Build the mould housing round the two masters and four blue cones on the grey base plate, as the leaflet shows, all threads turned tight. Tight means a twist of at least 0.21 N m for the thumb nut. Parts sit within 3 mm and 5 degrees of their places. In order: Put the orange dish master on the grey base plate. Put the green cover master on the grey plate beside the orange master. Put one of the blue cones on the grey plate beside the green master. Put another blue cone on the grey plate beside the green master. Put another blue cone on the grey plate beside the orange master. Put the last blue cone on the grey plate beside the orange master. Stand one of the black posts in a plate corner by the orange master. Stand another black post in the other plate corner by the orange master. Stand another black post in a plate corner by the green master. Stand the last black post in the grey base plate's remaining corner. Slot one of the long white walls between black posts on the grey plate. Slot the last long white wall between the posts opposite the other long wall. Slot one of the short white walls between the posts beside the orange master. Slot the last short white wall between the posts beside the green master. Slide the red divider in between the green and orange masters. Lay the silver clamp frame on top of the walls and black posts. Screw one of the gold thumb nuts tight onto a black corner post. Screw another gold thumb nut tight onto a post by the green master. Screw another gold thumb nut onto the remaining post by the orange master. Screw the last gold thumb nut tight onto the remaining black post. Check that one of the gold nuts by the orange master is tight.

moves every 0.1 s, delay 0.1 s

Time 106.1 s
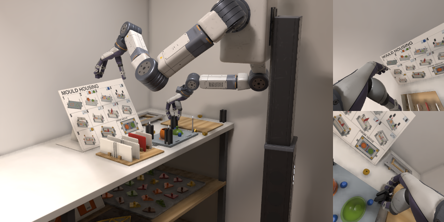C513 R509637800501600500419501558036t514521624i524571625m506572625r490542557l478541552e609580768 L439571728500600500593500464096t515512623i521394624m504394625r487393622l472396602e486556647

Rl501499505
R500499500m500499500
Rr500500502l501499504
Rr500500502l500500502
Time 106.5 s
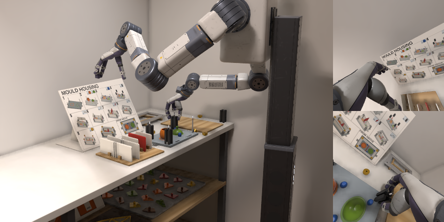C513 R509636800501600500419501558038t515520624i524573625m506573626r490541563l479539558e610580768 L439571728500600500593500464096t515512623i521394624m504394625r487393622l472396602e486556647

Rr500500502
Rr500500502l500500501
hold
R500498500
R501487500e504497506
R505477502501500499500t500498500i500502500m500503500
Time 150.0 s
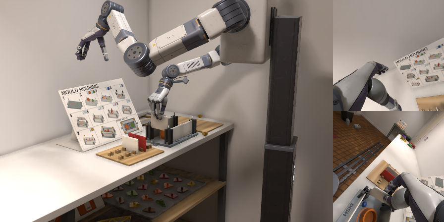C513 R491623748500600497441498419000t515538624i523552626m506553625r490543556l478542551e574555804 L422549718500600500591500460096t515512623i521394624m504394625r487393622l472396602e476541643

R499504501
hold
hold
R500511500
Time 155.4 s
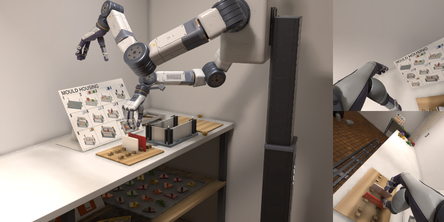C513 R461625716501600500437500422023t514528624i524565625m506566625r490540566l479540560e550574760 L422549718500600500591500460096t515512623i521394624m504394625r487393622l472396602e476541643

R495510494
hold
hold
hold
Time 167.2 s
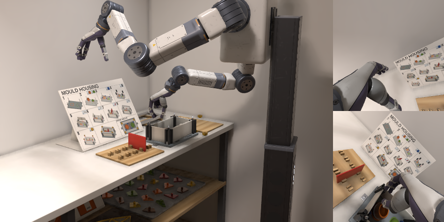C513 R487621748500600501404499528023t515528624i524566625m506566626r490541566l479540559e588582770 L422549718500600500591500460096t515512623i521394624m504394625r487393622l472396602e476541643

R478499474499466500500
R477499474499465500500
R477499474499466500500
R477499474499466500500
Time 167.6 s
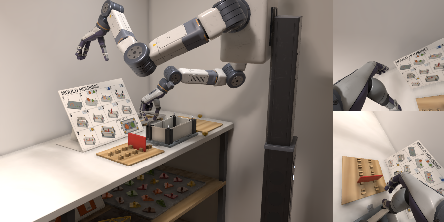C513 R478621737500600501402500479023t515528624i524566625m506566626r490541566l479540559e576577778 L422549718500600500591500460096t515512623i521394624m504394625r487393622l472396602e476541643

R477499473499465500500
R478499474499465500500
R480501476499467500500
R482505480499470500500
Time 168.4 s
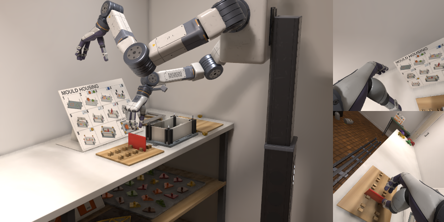C513 R466628722500600500436500423023t515528624i524566625m506566626r490541566l479540559e553568777 L422549718500600500591500460096t515512623i521394624m504394625r487393622l472396602e476541643

R500500501
hold
hold
hold
R499511501
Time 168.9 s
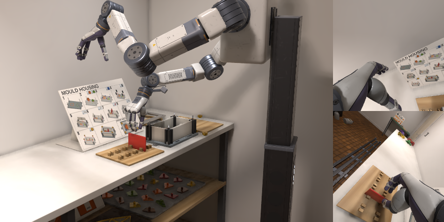C513 R466628722500600500436500423023t515528624i524566625m506566626r490541566l479540559e553568777 L422549718500600500591500460096t515512623i521394624m504394625r487393622l472396602e476541643

R498521502499501501500
R499525501
R499520500500500500500t500505500i500495500m500494500
R500513500
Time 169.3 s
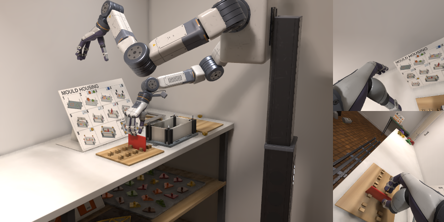C513 R466635723499600499435499424023t515528624i524566625m506566626r490541566l479540559e553570774 L422549718500600500591500460096t515512623i521394624m504394625r487393622l472396602e476541643

R499505500t500505500i500495500m500494500
Rt500505500i500495500m500494500
Rt500504500i500495500m500494500
Rt500504500i500495500m500494500
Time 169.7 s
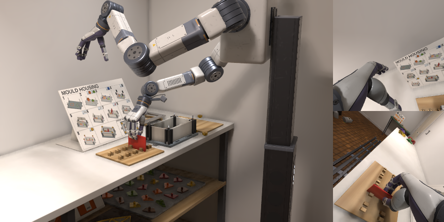C513 R466638723500600499436499424009t515534624i524559625m506558626r490541566l479540559e552570773 L422549718500600500591500460096t515512623i521394624m504394625r487393622l472396602e476541643

Rt500505500i500495500m500494499
Rt500505500i500495500
Rt500501500i500497500m500498499
Rt501509496i499497498m500495497r500500498l500500499
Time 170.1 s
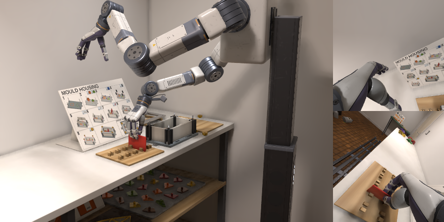C513 R466638722500600499436499423002t515537625i524554626m506554626r490541566l479540559e552570773 L422549718500600500591500460096t515512623i521394624m504394625r487393622l472396602e476541643

Rt502518492i498493496m499491495r500500497l500500497
Rt502524490i497491496m499489494
Rt502522491i497491496r500500497
R501497500r500500497l501501498
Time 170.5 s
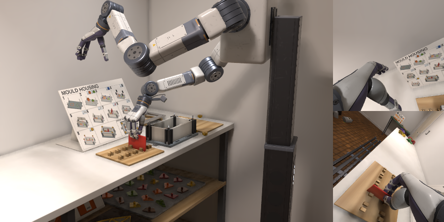C513 R466638723500600499436499423000t515539624i524553625m506553625r490540564l479540557e552570773 L422549718500600500591500460096t515512623i521394624m504394625r487393622l472396602e476541643

R501485500l501501498
R500471500r500500497l501501498
R499457501r500500497l500500498
R501450501
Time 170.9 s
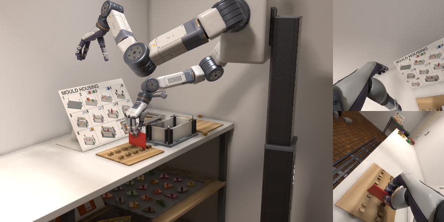C513 R466630722499600499436499423000t515539624i523554625m506553625r490541561l479541554e553568777 L422549718500600500591500460096t515512623i521394624m504394625r487393622l472396602e476541643

R505448505r500501497l500500498
R510452512
R521465525500498500500e516486532
R531477537500497500500r499501498l500501499
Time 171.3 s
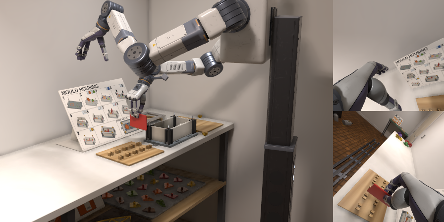C513 R469609726499600500436499423000t515539624i523554625m506553625r490541557l479541552e556563787 L422549718500600500591500460096t515512623i521394624m504394625r487393622l472396602e476541642

R537490545500497499500
R539498547499497499500
R539501547499497499500
R539501546500497499500
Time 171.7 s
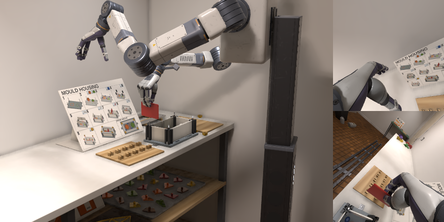C513 R484605744499600499439499421000t515539624i523554625m506553625r490542556l478542551e573558801 L422549718500600500591500460096t515512623i521394624m504394625r487393622l472396602e476541643

R539501546501497499500
R538503545500497499500
R533512541500497499500
R527522533
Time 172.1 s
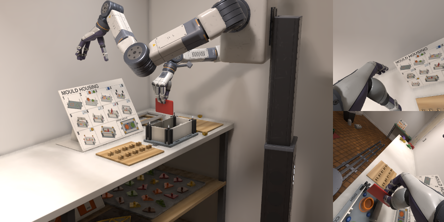C513 R500606763499600500442499418000t515539624i523554625m506553625r490542556l478542551e590549811 L422549718500600500591500460096t515512623i521394624m504394625r487393622l472396602e476541642

R516528519
R505527506500499500500
R500518500
hold
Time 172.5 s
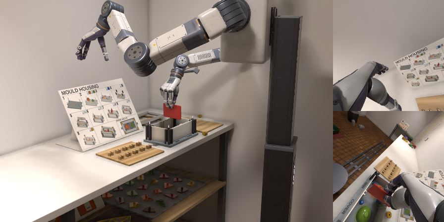C513 R505617770500600499444499417000t515539624i523554625m506553625r490542556l478542551e593550810 L422549718500600500591500460096t515512623i521394624m504394625r487393622l472396602e476541642

R500501500
hold
R501500500
R502500500501497504500
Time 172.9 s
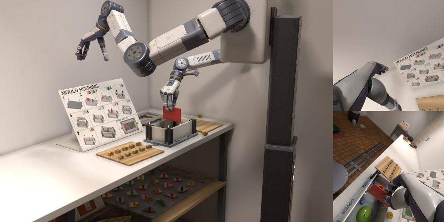C513 R505617770500600500444500417000t515539624i523554625m506553625r490542556l478542551e593550810 L422549718500600500591500460096t515512623i521394624m504394625r487393622l472396602e476541643

R504500499502494507500
R503502499502495506500t501520491r500501500
R502504499
R500505500
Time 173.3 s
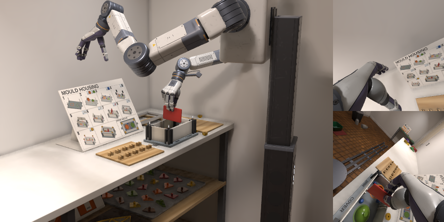C513 R506618770492600502449498414000t515539624i523554625m506553625r490542556l478542551e596550810 L422549718500600500591500460096t515512623i521394624m504394625r487393622l472396602e476541643

R500506500
R501504499
R503503498
R502503499499500498500
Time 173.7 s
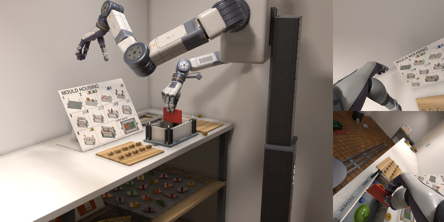C513 R506620770492600502449498414000t515539623i523554625m506553625r490543556l478542551e596551810 L422549718500600500591500460096t515512623i521394624m504394625r487393622l472396602e476541643

R499505500498500497500
R498507501497500496500
R497507502497500497500
R497506503498500497500t501519492m499488493
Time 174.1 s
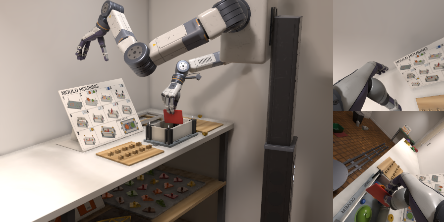C513 R506622770497600498449497414000t514539623i523554625m506553626r490543556l478542551e594552809 L422549718500600500591500460096t515512623i521394624m504394625r487393622l472396602e476541642

R498506502
R499505501
hold
hold
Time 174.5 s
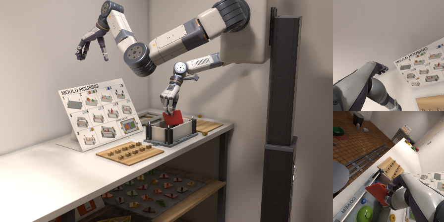C513 R505623770499600497449497414000t513539623i523554625m503553625r490543556l478542551e592553808 L422549718500600500591500460096t515512623i521394624m504394625r487393622l472396602e476541642

R501494500
R501487500
R500484501
R500485500
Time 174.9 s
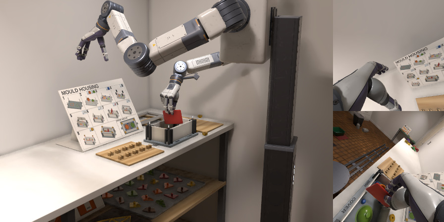C513 R506620770499600497449497414000t514539623i523554625m503553625r490543556l478542551e593551809 L422549718500600500591500460096t515512623i521394624m504394625r487393622l472396602e476541643

R500490500
hold
hold
hold
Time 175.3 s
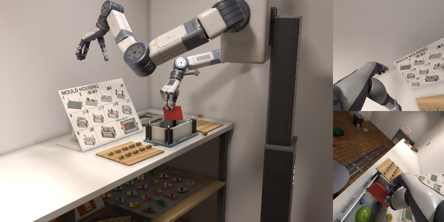C513 R506617770499600497449497414000t514539623i523554625m503553625r490543556l478542551e593550810 L422549718500600500591500460096t515512623i521394624m504394625r487393622l472396602e476541643

R500500500501499502500
R502501499503499507500
R504501498505500510500
R505501498505500511500
R505501499505499511500
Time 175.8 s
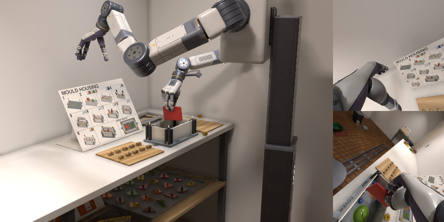C513 R506617770489599502450496414000t514539623i523554625m503553625r490543556l478542551e598549810 L422549718500600500591500460096t515512623i521394624m504394625r487393622l472396602e476541643

R504502499505499512500
R503503499504499509500
R501504500
R500503500
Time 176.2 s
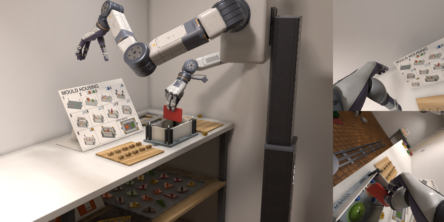C513 R507618770475597508452495413000t514539623i523554625m503553625r490543556l478542551e603548810 L422549718500600500591500460096t515512623i521394624m504394625r487393622l472396602e476541643

R499502499
R499501498
R498501497
R498501497
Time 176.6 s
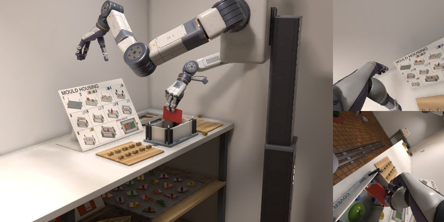C513 R507619770475597508452495413000t514539623i523554625m503553625r490543556l478542551e602549810 L422549718500600500591500460096t515512623i521394624m504394625r487393622l472396602e476541643

hold
R500501500
Rt501519493i499490496
R501501501
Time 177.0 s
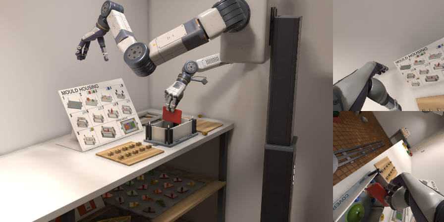C513 R506619769475597508452495413000t514539623i523554625m503553625r490543556l478542551e602549810 L422549718500600500591500460096t515512623i521394624m504394625r487393622l472396602e476541643

R502501502
R502501503
hold
hold
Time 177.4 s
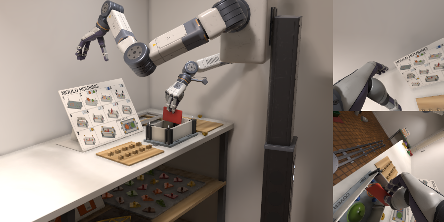C513 R507620770475597508452495413000t514538624i524554625m503553625r490543556l478542551e602549810 L422549718500600500591500460096t515512623i521394624m504394625r487393622l472396602e476541643

R499501499
R500502498500501500500
R502502498
R503502499500502500500
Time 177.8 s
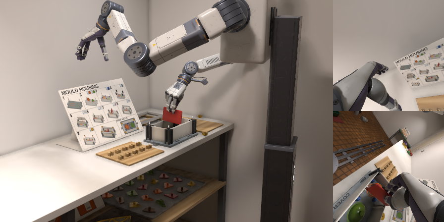C513 R507620769475597508451495413000t514538624i524553625m503553625r490543556l478542551e603549810 L422549718500600500591500460096t515512623i521394624m504394625r487393622l472396602e476541643

R502502500499502499500
R500502500
R499501500499500499500
R499500500500498499500
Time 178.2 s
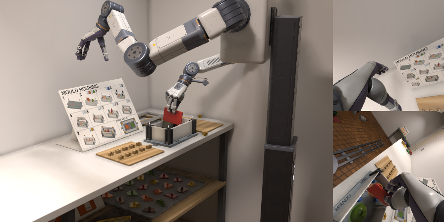C513 R507621769476597507449494414000t513538624i524554625m503552625r490543556l478542551e603550809 L422549718500600500591500460096t515512623i521394624m504394625r487393622l472396602e476541643

R499500500500497499500
R499500499499497499500
R499500499499497499500
R499500500
